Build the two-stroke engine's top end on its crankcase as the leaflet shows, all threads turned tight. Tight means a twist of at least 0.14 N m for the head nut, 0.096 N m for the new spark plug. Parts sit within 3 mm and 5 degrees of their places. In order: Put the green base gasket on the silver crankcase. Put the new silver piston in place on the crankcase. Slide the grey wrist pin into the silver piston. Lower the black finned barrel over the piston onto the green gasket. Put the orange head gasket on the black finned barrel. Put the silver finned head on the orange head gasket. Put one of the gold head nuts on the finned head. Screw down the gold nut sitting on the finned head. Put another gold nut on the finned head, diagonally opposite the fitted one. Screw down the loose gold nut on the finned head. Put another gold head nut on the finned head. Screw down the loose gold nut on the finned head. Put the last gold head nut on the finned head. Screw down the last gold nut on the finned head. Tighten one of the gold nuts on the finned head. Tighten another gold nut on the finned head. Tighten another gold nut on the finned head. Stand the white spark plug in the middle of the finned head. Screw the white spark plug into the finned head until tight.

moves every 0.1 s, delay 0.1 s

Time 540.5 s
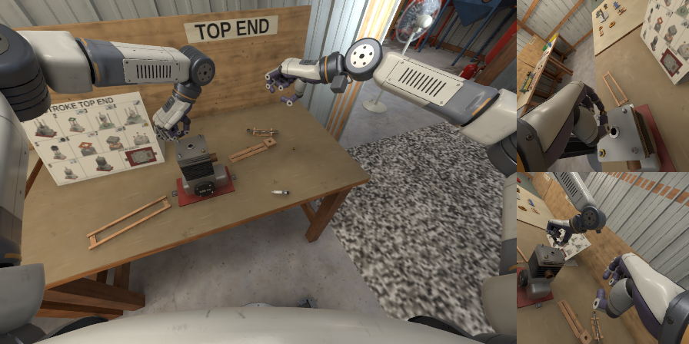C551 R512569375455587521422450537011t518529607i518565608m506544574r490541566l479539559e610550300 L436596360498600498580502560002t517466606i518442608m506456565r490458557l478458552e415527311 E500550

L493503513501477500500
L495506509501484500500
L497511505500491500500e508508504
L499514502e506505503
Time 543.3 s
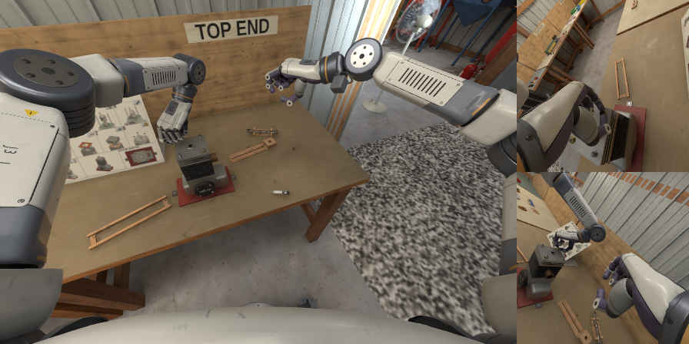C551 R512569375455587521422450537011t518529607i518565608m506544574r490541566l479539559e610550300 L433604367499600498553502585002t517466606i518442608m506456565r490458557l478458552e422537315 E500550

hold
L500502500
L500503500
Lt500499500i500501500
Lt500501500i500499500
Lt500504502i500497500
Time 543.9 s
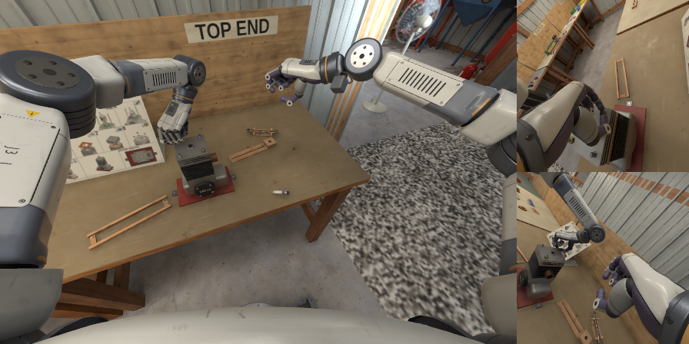C551 R512569375455587521422450537011t518529607i518565608m506544574r490541566l479539559e610550300 L433605367499600498553502585002t517466607i518442608m506456565r490458557l478458552e422538315 E500550

Lt500506501i499495499
Lt500506499i499492499m500501504r500502503l500501502
Lt500502499i499495500m500500506r501502504l501503503
Lm500501507r501503504l500501503
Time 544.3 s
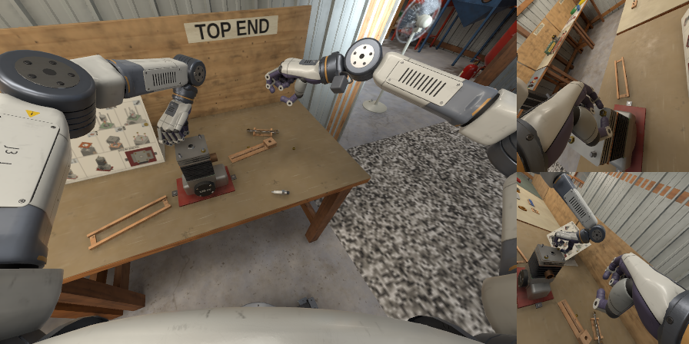C551 R512569375455587521422450537011t518529607i518565608m506544574r490541566l479539559e610550300 L433605367499600498553502585012t517473607i518435608m506456567r490459559l478459553e422538315 E500550

Lm500500505r500502503
L502500500501500499500m500500503r500500502l500500502e502493499
L502501499502500499500m500500502r500500502e502488498
Lr500500502
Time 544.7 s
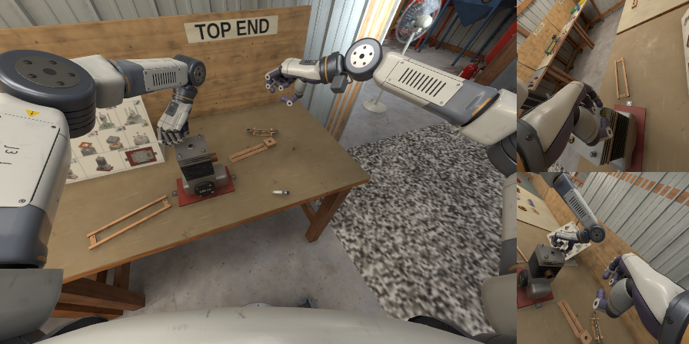C551 R512569375455587521422450537011t518529607i518565608m506544574r490541566l479539559e610549300 L433605367500600499553501585012t517472607i517434608m506456573r490461563l478460556e422535315 E500550

L501500499r500500502l501500502
hold
Lr500499501
Lr500499501l500500502
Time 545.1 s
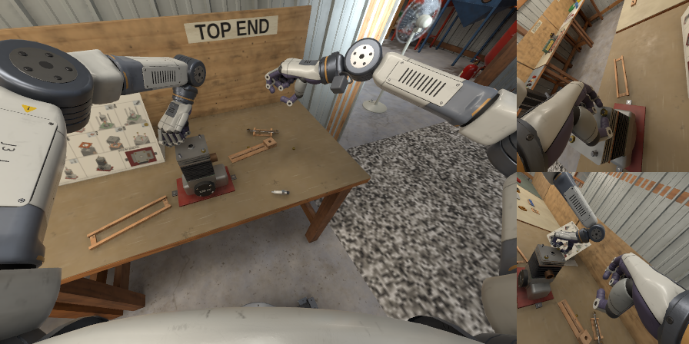C551 R512569375455587521422450537011t518529607i518565608m506544574r490541566l479539559e610550300 L433605367500600500553500585011t517472607i517434608m506457574r490460565l479461558e422535315 E500550

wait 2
Lt501495500i501505500
hold
Li501505500
Li501505500
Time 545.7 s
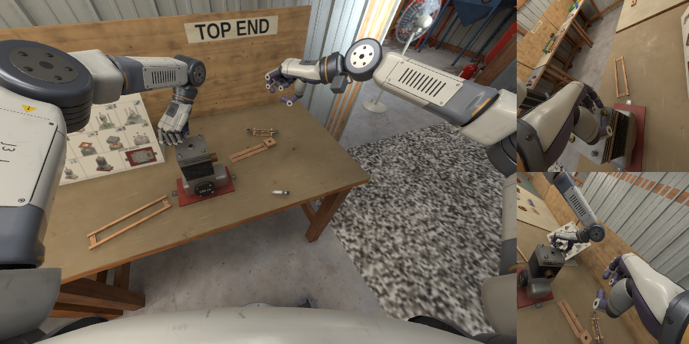C551 R512569375455587521422450537011t518529607i518565608m506544574r490541566l479539559e610550300 L433605367500600500553500585006t518469607i518438608m506457574r490460566l479461560e422535315 E500550

Lt500499500i501505500
Lt499498500i500505500
Lt500497499i500500499
Lt500499498i500503498l500500499
Lt501496497i501506496m500500497r500500497l500500497
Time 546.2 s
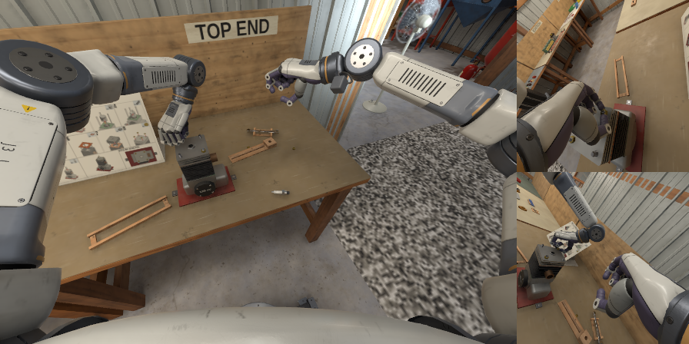C551 R512569375455587521422450537011t518529607i518565608m506544574r490541566l479539559e610550300 L433605367500600500553500585002t518466606i518442608m506457574r490460566l479461559e422535315 E500550

Lt501494496i502509495l501500497
L500500500500512500500m500500497r500500497
L499500500500534500500t500493497m500500497r500500497l501499498
L499500500500551500500i500509496m500500497l500500498e487475489
L498500500500559500500i500509496m500500497r500500497l500500498
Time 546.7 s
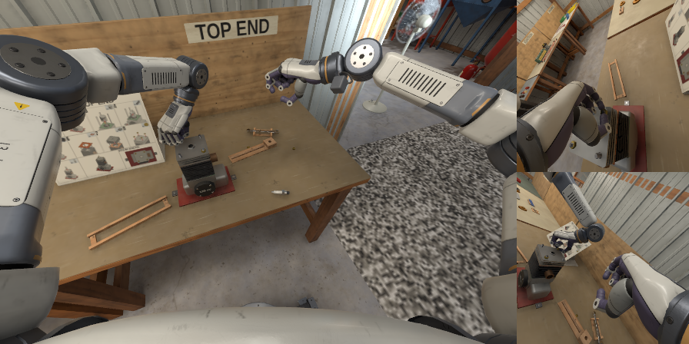C551 R512569375455587521422450537011t518529607i518565608m506544574r490541566l479539559e610550300 L433605366500600500569500572001t518466606i520442608m507457570r490460562l479460557e421532314 E500550

L499501500500559500500m500500497r500500497l500500498e467487484
L499501500500559500500e456499481
L499501501500559500500i502509495m500500497r500499497l500499498e451507478
L500501501500559500500
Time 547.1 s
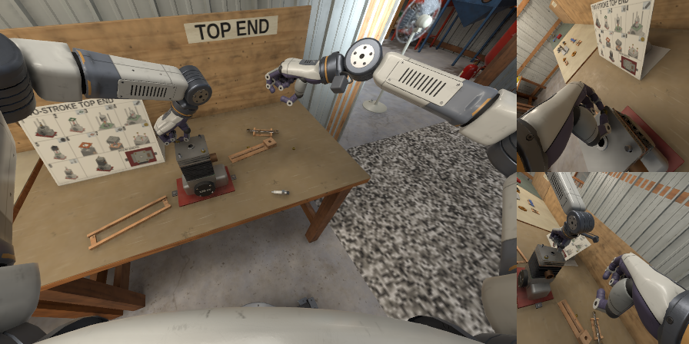C551 R512569375455587521422450537011t518529607i518565608m506544574r490541566l479539559e610550300 L432605366500600500599500487001t518466606i518442609m507457566r491460559l479460554e403526305 E500550

L500501501500559500500e452510471
L501501501500559500500m500499498r499499499l500499498
L501501501500560500500
L501501501500559499500
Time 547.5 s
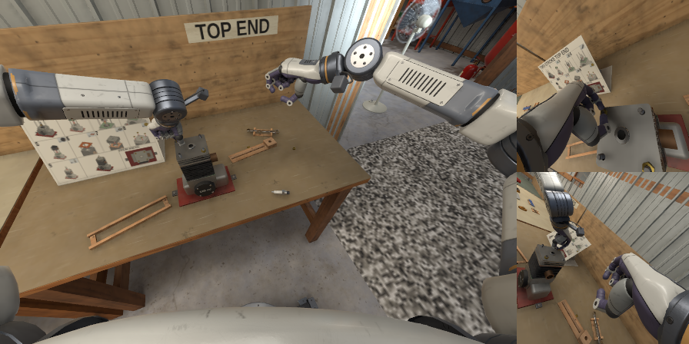C551 R512569375455587521422450537011t518529607i518565608m506544574r490541566l479539559e610550300 L432605367500600500556500417001t517466606i519442609m507456564r490459557l478459552e385531292 E500550

L502501501500554499500m500499499r500498499
L502501500500547500500e481507479
L502501500500541500500
L502501500500538500500
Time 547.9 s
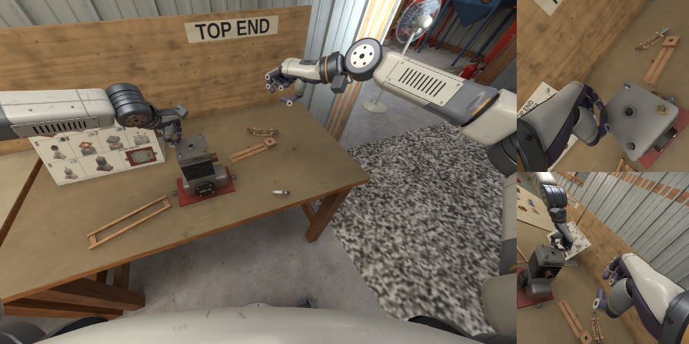C551 R512569375455587521422450537011t518529607i518565608m506544574r490541566l479539559e610550300 L432605367499600500487500401002t517466606i519442609m507455562r490457556l478458551e376534282 E500550

L502501500499535499500
L502501500499535499500e495521499
L502501500500535499500e496531502
L502501500500538499500e500537507
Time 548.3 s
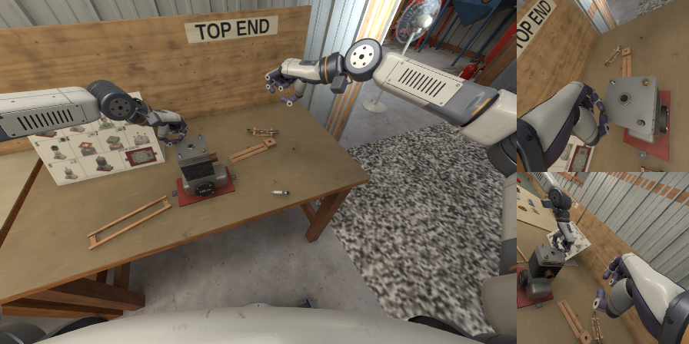C551 R512569375455587521422450537011t518529607i518565608m506544574r490541566l479539559e610550300 L432605368499600500445500416002t517466606i519442609m507455562r490457556l478458551e374539282 E500550

L502501500500542500500e507538515
Re500499500 L502501500499546500500e516533522
L502501500499552500500t502494497
L502501499500548499500t501496499i501506497
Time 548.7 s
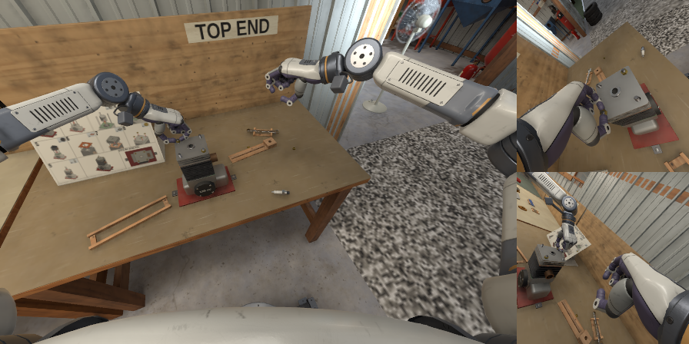C551 R512569375455587521422450537011t518529607i518565608m506544574r490541566l479539559e610549300 L433605368500600500405500468002t517466606i519442609m507455562r490457556l478458551e380555291 E500550

L502501499500530499500t500499500i500501500
Lt500502500i500498500
Lt499504501i499495500
Lt499507501i499491500m500501502r500501501l500501501
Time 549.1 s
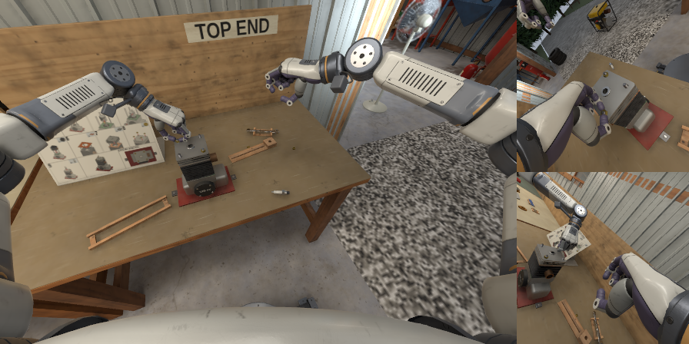C551 R512569375455587521422450537011t518529607i518565608m506544574r490541566l479539559e610549300 L433605368501600500400501504004t517467606i519442609m507455562r490457556l478458551e384556296 E500550

Lt500507501i499493499m500501506r500501502
L500500501t501501499i500497499r500502506l500501504
Lm500500506r500501504
L499499500500491501500m500500506r500501506l501501506
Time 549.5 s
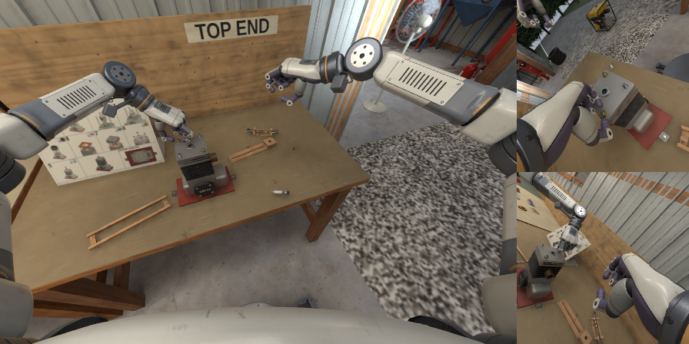C551 R512569375455587521422450537011t518529607i518565608m506544574r490541566l479539559e610549300 L433605368501600500400501504013t517473607i518434608m507456568r490459560l478460553e384556296 E500550

L498498500500469501500r500501505l500500503
L498497500500452500500i499500500m500500503l500500503e470489467
L498497499501450499500m500500502l500500502
L499498498501454499500r500500501e482482476
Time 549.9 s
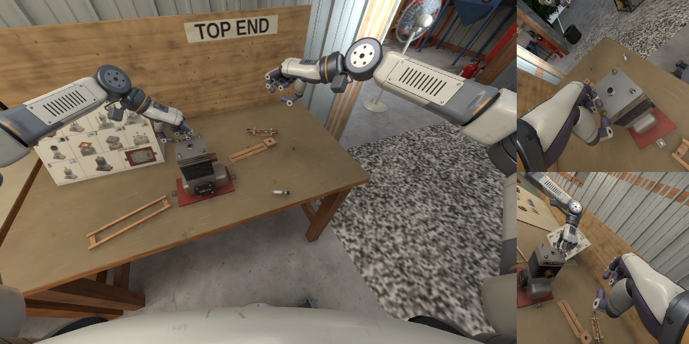C551 R512569375455587521422450537011t518529607i518565608m506544574r490541566l479539559e610549300 L433605368500600499409499459011t518471606i518435608m507456573r490460565l478460558e375553286 E500550

L500500499501457500500
L500500500500459500500l501501501
L500500500500460499500
L500500500500459499500e501487500
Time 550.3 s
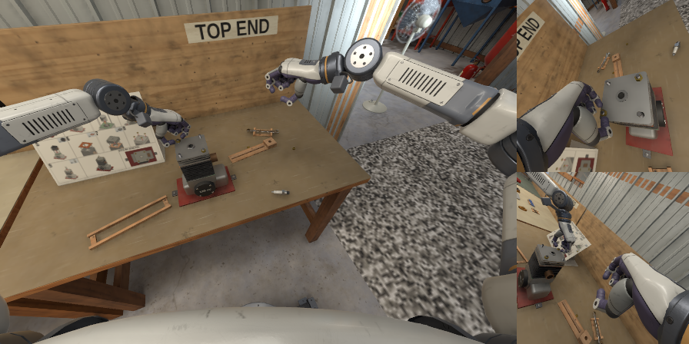C551 R512569375455587521422450537011t518529607i518565608m506544574r490541566l479539559e610549300 L432605367500600500447500415011t518471606i517435608m507456574r490460566l479461559e372547280 E500550

L499499499500458500500
L500499499500457500500
L500500500500452500500
L500501500500445500500e525492530
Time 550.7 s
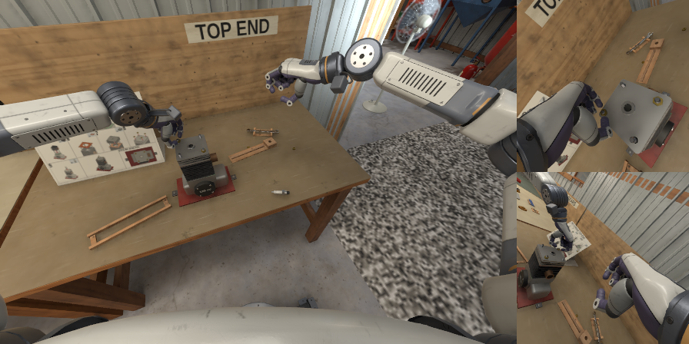C551 R512569375455587521422450537011t518529607i518565608m506544574r490541566l479539559e610549300 L432604367500600500496500400011t518471606i517435608m507456574r490460566l479461560e374544283 E500550

L500500500500441501500
L501499500500439501500
L501500499499439501500e543500539
L501501499499439500500
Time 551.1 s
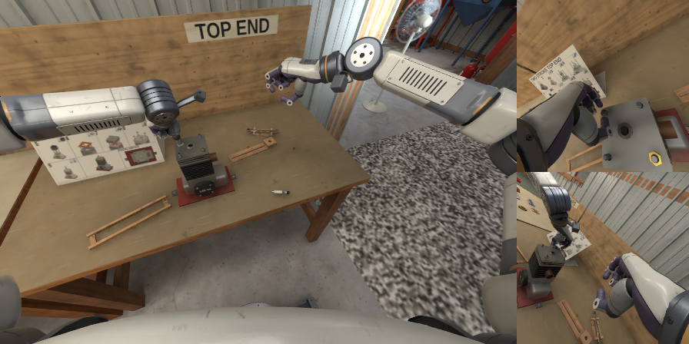C551 R512569375455587521422450537011t518529607i518565608m506544574r490541566l479539559e610549300 L432604367501600501576500435011t518471606i517435608m507456574r490460566l479461560e389542299 E500550

L502501499499440500500e546493531
L502502498498440500500e549479526
L502500499499439500500e550477523
L502499500500440500500e543489518
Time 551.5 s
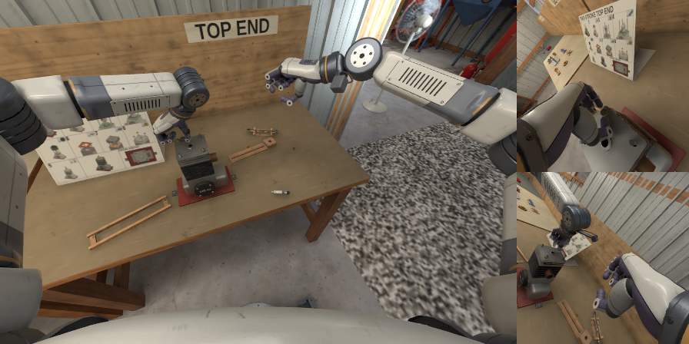C551 R512569375455587521422450537011t518529607i518565608m506544574r490541566l479539559e610549300 L433605366500600500599500514011t518471606i517435608m507456574r490460566l479461560e408537310 E500550

L502500500500451500500
L501501501499467500500e520504508
L500502500499479500500e514500505
L500500500500482500500
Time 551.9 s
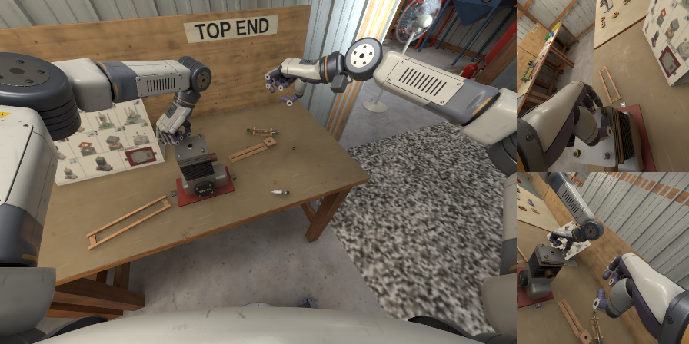C551 R512569375455587521422450537011t518529607i518565608m506544574r490541566l479539559e610549300 L433605366500600500573500569011t518471606i517435608m507456574r490460566l479461560e418537314 E500550

L501501499500482500500e508501502
L501502499500483500500e517489503
L500501501500485500500t500495500i501505500e523482502
L500499502500490500500
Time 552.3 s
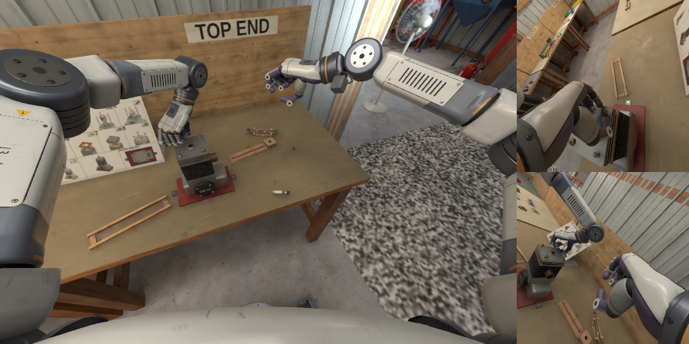C551 R512569375455587521422450537011t518529607i518565608m506544574r490541566l479539559e610549300 L434606366499600500553501585011t518471606i517435608m507456574r490460566l479461560e424534315 E500550

Li501505500
Li500505500
Lt500499500i500505500
L499500500t500498500i500499500
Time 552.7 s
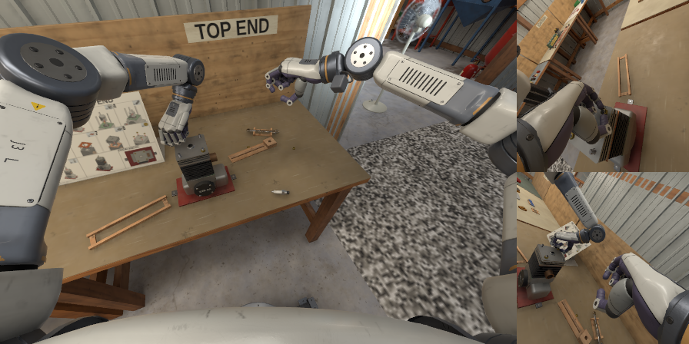C551 R512569375455587521422450537011t518529607i518565608m506544574r490541566l479539559e610549300 L434605367500600499548501588003t518467606i518440608m507456574r490460566l479461560e425533315 E500550

Lt500501499i500501499
Lt501498498i501504497m500500498r500500498l500499498
Lt501495497i501508496m500500497r500500497l500500497
Lm500500497l501500497
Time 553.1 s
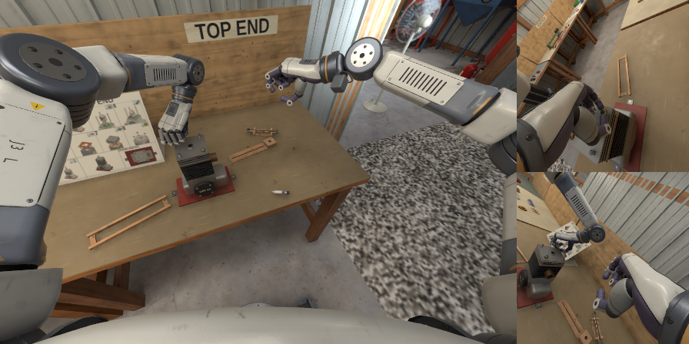C551 R512569375455587521422450537011t518529607i518565608m506544574r490541566l479539559e610549300 L433605367500600499548501588003t518466606i518441608m507456574r490460566l479461559e425533315 E500550

Lt500494498i501508497m500500497r500500497l501500497
Lm500500497r500500497
Lt501493497m500500497r500500497l500500498
Li502508496m500500497r500500497l500500498
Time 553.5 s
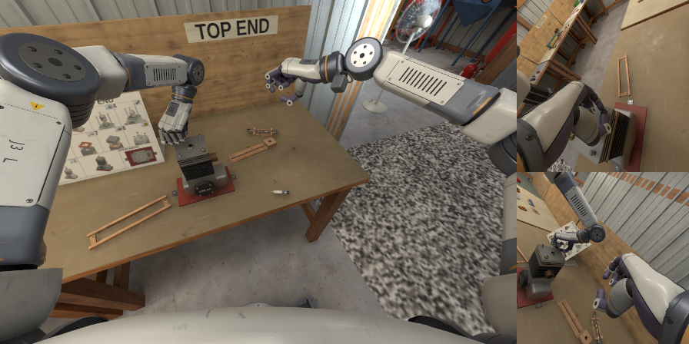C551 R512569375455587521422450537011t518529607i518565608m506544574r490541566l479539559e610549300 L433605367500600500548501588002t518466606i518442608m507456570r490460562l479461555e425533315 E500550

Lm500500497l500500498
L500501500500501500500m500500497r500499497l500499498
L499501500501517500500e498488497
L498501500500540500500m500500497l500499498
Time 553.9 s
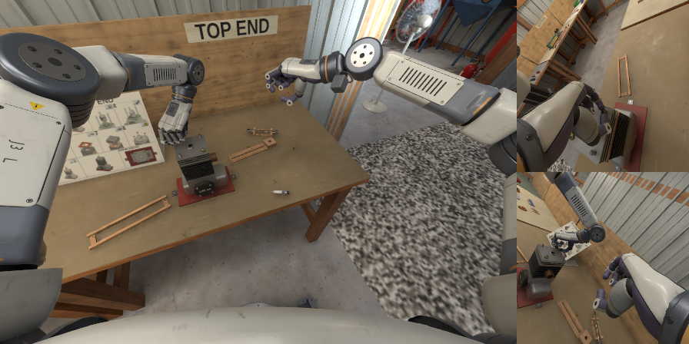C551 R512569375455587521422450537011t518529607i518565608m506544574r490541566l479539559e610549300 L433605367500600500549501587001t518466606i519442608m507456566r491460559l479460553e425533315 E500550

L498501500500555500500r499499499e481479489
L498501500499559500500e469487486
L498502501500559499500e459496484
L499501501500559500500m500499499r500499499l500499500e453502481
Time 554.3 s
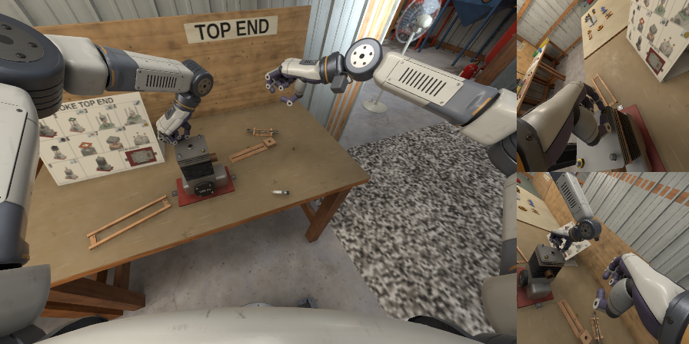C551 R512569375455587521422450537011t518529607i518565608m506544574r490541566l479539559e610549300 L433605366500600500596500528001t518466606i519442608m507456563r490459557l479459551e413525310 E500550

L499501502500560500500e450508478
L500501502500559500500
L500501502500560500500
L501501502500560500500e451515467
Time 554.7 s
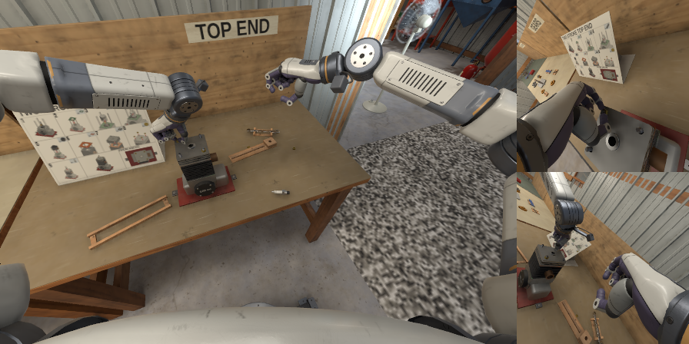C551 R512569375455587521422450537011t518529607i518565608m506544574r490541566l479539559e610549300 L432605367500600500585500447002t518465606i519442609m507455562r490458556l478458551e394527299 E500550

L501501502500560500500
L502502501500559499500
L502501501500554499500e472511471
L502501501500546500500
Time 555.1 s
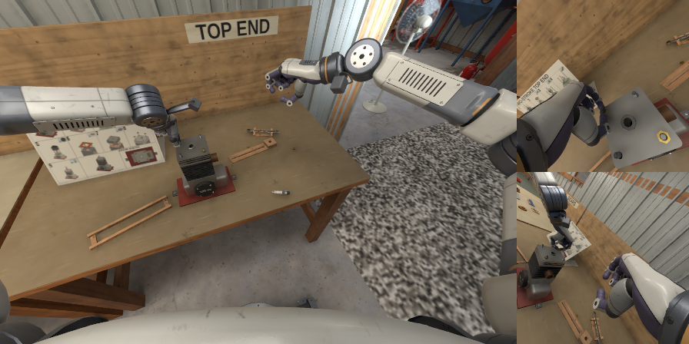C551 R512569375455587521422450537011t518529607i518565608m506544574r490541566l479539559e611549300 L432605367500600500516500401002t518465605i519442609m507455562r490458556l478458551e378534285 E500550

L502501500500540500500
L502501500500537500500t501494498i501509495r500499499
L502501500500536499500
L502501500500535499500e497519501
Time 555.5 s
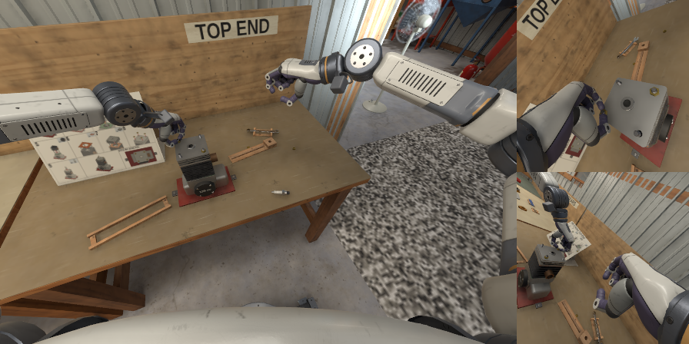C551 R512569375455587521422450537011t518529607i518565608m506544574r490541566l479539559e610549300 L432605367499600500466500406002t517465606i519442609m507455562r490458556l478458551e374536281 E500550

L502502500499536500500e498530504
L502502500499539500500e502541510
L502502500499542500500e508540517
L502502500499547500500
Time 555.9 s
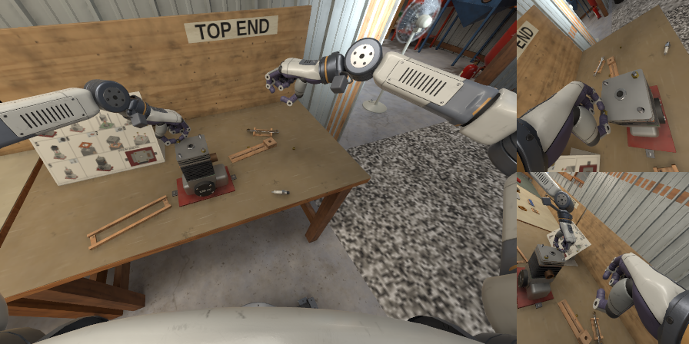C551 R512569375455587521422450537011t518529607i518565608m506544574r490541566l479539559e610549300 L433605368500600500419500441002t517466606i519442608m507455562r490457556l478458551e375551285 E500550

L502502500499554500500
L502502499499546499500t501497499i500504498
L502502499499525499500t499500500i500500501
L501502499t500502500i500498500
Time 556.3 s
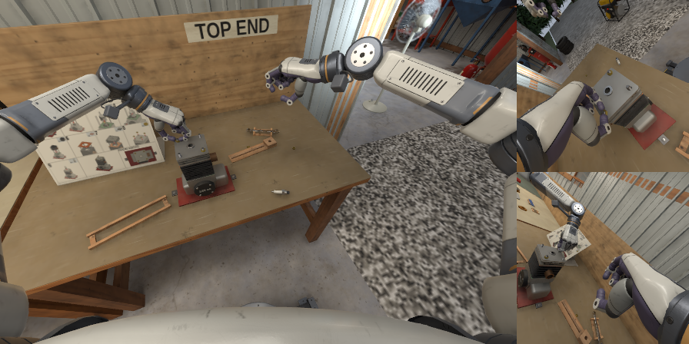C551 R512569375455587521422450537011t518529607i518565608m506544574r490541566l479539559e610549300 L433605368501600501400501501002t518466606i519443608m507455562r490457556l478458551e384556295 E500550

Lt500505501i500495500
Lt500507501i499492499m500501503r500501502l500501501
Lm500501506r500502506l500501503
Lt500500499r500501504
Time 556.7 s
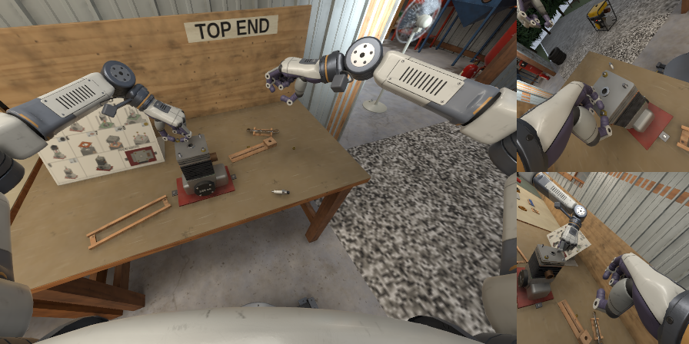C551 R512569375455587521422450537011t518529607i518565608m506544574r490541566l479539559e610549300 L433605368501600500400501503011t517472607i518437608m507456564r490458557l478459552e384556296 E500550

Li499499500m500500506r500503504l501502506
L499499500500488500500m499500506r500501505l500500503
L499498500500465501500l500500503
L498497499500451501500m500500503r500499503l500500502e470490466
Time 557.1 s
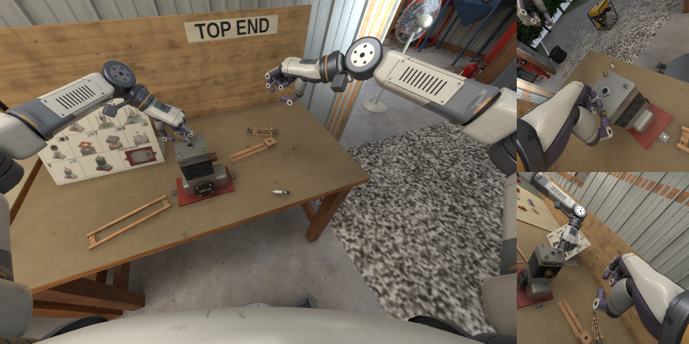C551 R512569375455587521422450537011t518529607i518565608m506544574r490541566l479539559e610549300 L433605368500600500400500491011t517471606i517434608m506456572r490460563l478460557e380555291 E500550

Re500500500 L498497498501451499500i500501500r500500502l501501503e475483470
L499498499501455499500r500500501l501501502
L500500500501458500500
L501500500500459500500
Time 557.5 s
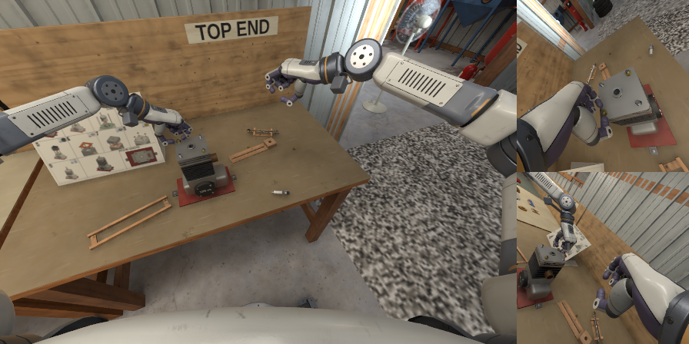C551 R512569375455587521422450537011t518529607i518565608m506544574r490541566l479539559e610550301 L433605368500600500428500431010t517471606i517435608m507456574r490460566l479461560e373550282 E500550

L500500500500460499500e499487497
L499500499500459499500
L499499499500458500500
L500500500500456500500e511493515
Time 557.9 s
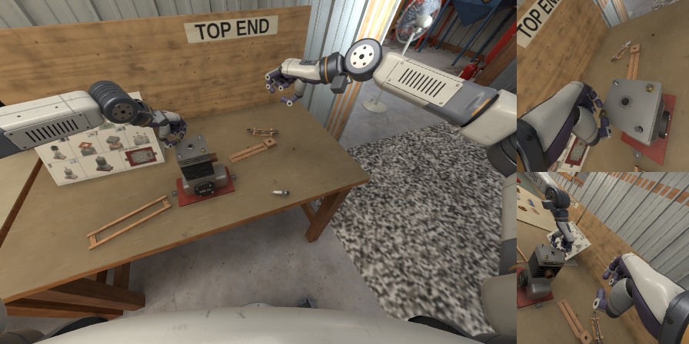C551 R512569375455587521422450537011t518529607i518565608m506544574r490541566l479539559e610550300 L432605367500600500469500405010t517471606i517435608m507456574r490460566l479461560e372546281 E500550

L501500500500450500500
L500500500500445500500
L500500500500440501500e535494538
L501500500500439501500
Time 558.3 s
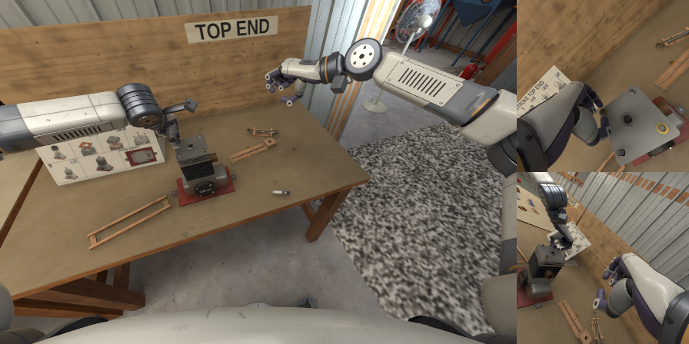C551 R512569375455587521422450537011t518529607i518565608m506544574r490541566l479539559e610550300 L432605367501600500546500411010t517471606i517435608m507456574r490460566l479461560e382544293 E500550

L501500499499439501500
L501501499499440500500e543502534
L502501498498441500500e546489530
L502501498498440500500e550475526
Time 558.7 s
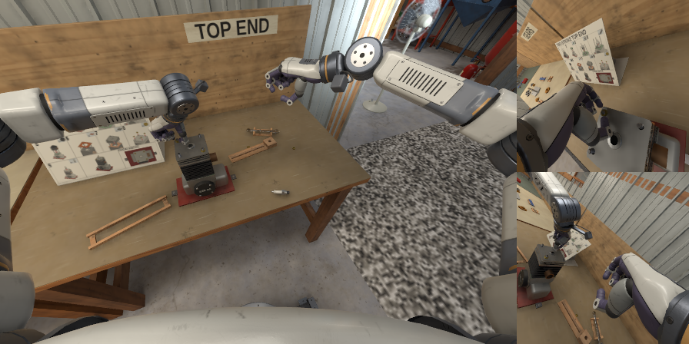C551 R512569375455587521422450537011t518529607i518565608m506544574r490541566l479539559e610550300 L432605367500600501597500476010t517471606i517435608m507456574r490460566l479461560e399542306 E500550

L502500499499439501500e550476521
L502499501500441501500e543488516
L502500501500455500500e530497511
L501500501500472500500
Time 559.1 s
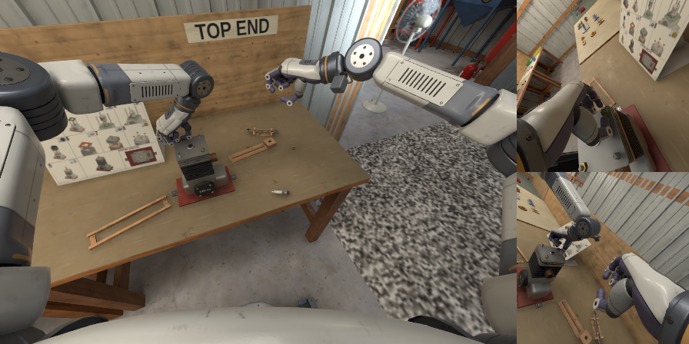C551 R512569375455587521422450537011t518529607i518565608m506544574r490541566l479539559e610550300 L433605366499600500588501548010t517471606i517435608m507456574r490460566l479461560e413536312 E500550

L500501500500482500500
L500501499500485499500
L500501500500485499500
L501502500499485500500e513495503
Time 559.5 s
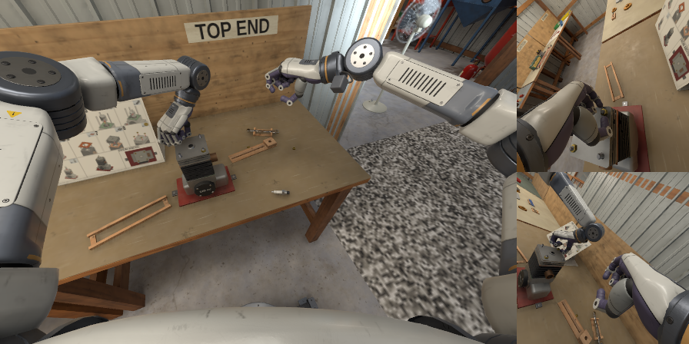C551 R512569375455587521422450537011t518529607i518565608m506544574r490541566l479539559e610550300 L433605366500600500565500576010t517471606i517435608m507456574r490460566l479461560e418539315 E500550

L501502500499485500500e523482503
L500499501501487500500t500496500i501505500e521480502
L500498500501493500500
Lt500496500i501505500
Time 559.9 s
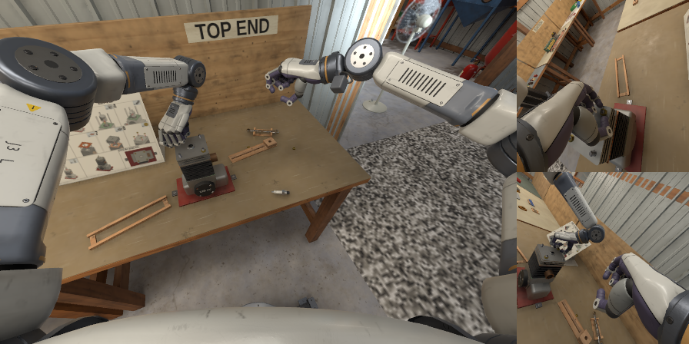C551 R512569375455587521422450537011t518529607i518565608m506544574r490541566l479539559e610550300 L433606367500600500549500587007t517469606i518437608m507456574r490460566l479461560e425533315 E500550

L499501500i500505500
Lt500498500i500505500
Lt500503500i500503500
Lt501500499i501502498l500500499
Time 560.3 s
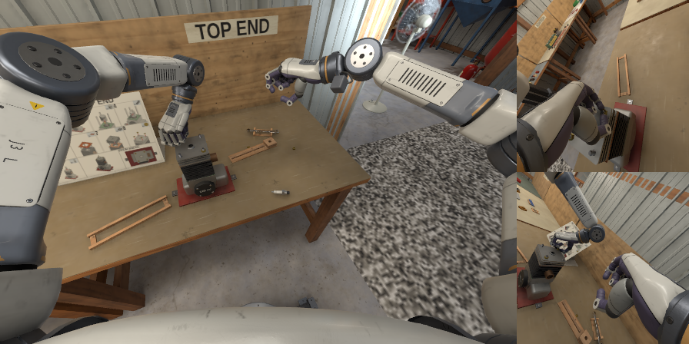C551 R512569375455587521422450537011t518529607i518565608m506544574r490541566l479539559e610550300 L433606367500600500549500587002t517467606i518442609m507456574r490460566l479461560e425533315 E500550

Lt501496498i501505496m500500497r500500497l500500498
Lt501493497i502507495l501500497
Li501507496m500500497r500500497
Lt500494497i501508496m500500497r500500497l501499497
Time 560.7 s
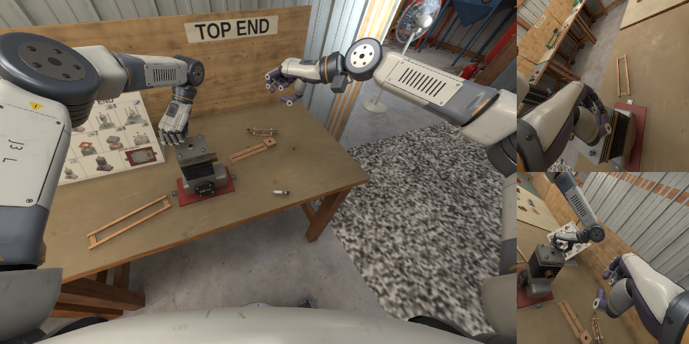C551 R512569375455587521422450537011t518529607i518565608m506544574r490541566l479539559e610550300 L433606367500600500549500587002t518466605i519442608m507456571r490460563l479461557e425533315 E500550

Lm500500497r500500497
Lm500500497r500500497l500500498
Li502509496m500500497r500500497l500500498
hold
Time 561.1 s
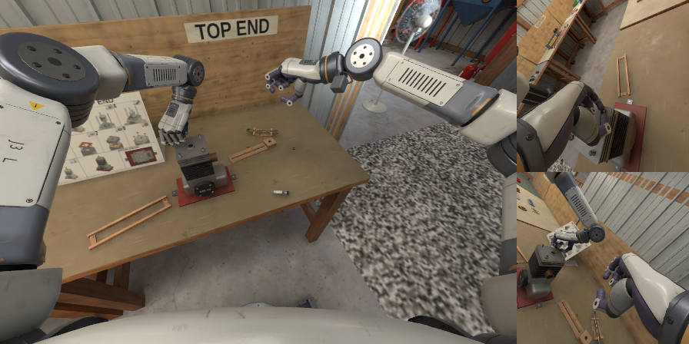C551 R512569375455587521422450537011t518529607i518565608m506544574r490541566l479539559e610550300 L433605367500600500549500587002t518466606i518442608m507456568r491460560l479460554e425533315 E500550

L500501500500502500500m500500497r500499498l500499498
L500501500500521500500
L499501500500543500500
L498501500500557500500m500499498r499499499l500499499e479479488
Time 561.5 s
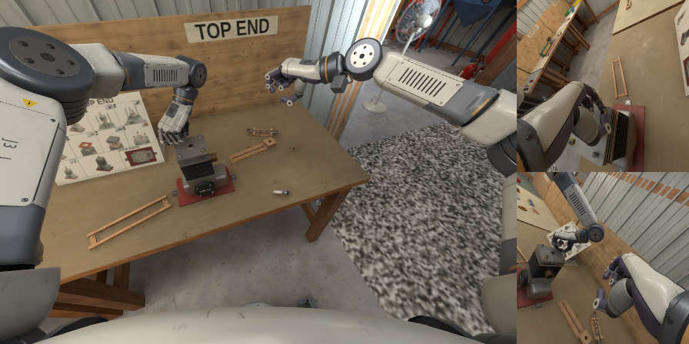C551 R512569375455587521422450537011t518529607i518565608m506544574r490541566l479539559e610550300 L433605366500600500564500577001t518466606i519442608m507456564r491459558l479460552e424531315 E500550

L498501500500561500500e468486486
L499501501499560500500e459497484
L499501501500559500500r500499499l500499499e454503481
L499501501500560499500e449509477
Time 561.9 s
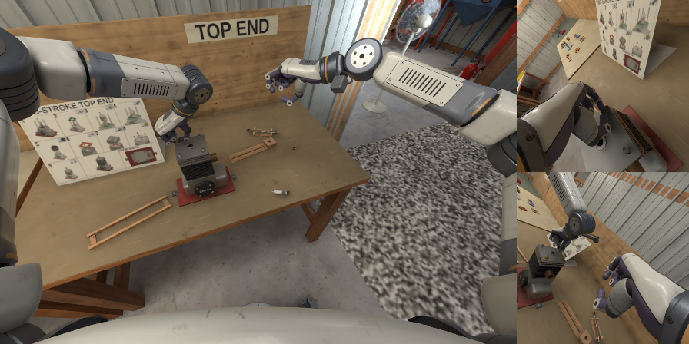C551 R512569375455587521422450537011t518529607i518565608m506544574r490541566l479539559e610550300 L433605366500600500600500493002t518466606i519442608m507455563r490459557l478458551e408526307 E500550

L500501502500560500500
L501501502500560500500
L501501502500559500500e452515466
L501501501500559499500
